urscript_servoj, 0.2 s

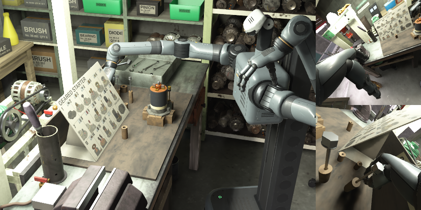R joints 80 48 -66 39 120 -71 -59, 738 -275 867, 1 5 -100, 48 88 4, 0, tips 16 35 123, 24 55 125, 6 44 69, -13 40 61. L joints -66 83 136 114 126 -115 25, 208 421 1249, -1 1 -100, -100 0 1, 96, tips 17 13 122, 29 -106 123, 6 -107 125, -18 -107 121. Torso joints 515. Base. Camera 634 1584 1848, -7 -87 -49, -100 8 -1
servoj([1.3887, 0.8307, -1.1494, 0.6860, 2.1012, -1.2353, -1.0276]) # right
rq_move(255) # right
set_thumb([0.016, 0.035, 0.123]) # right
set_index([0.024, 0.055, 0.125]) # right
set_middle([0.006, 0.044, 0.069]) # right
set_ring([-0.013, 0.040, 0.061]) # right
servoj([-1.1445, 1.4525, 2.3783, 1.9935, 2.1905, -2.0118, 0.4287]) # left
rq_move(0) # left
set_thumb([0.017, 0.013, 0.122]) # left
set_index([0.029, -0.106, 0.123]) # left
set_middle([0.006, -0.107, 0.125]) # left
set_ring([-0.018, -0.107, 0.121]) # left
set_torso([0.515])
set_base([0.000, 0.000, 0.0000])

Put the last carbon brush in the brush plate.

servoj([1.4707, 0.8507, -1.1182, 0.6794, 2.0741, -1.3221, -0.9699]) # right
rq_move(254) # right
set_thumb([0.018, 0.045, 0.120]) # right
set_index([0.023, 0.046, 0.121]) # right
set_middle([0.006, 0.044, 0.066]) # right
set_ring([-0.013, 0.041, 0.058]) # right
set_base([0.000, 0.000, 0.0002])
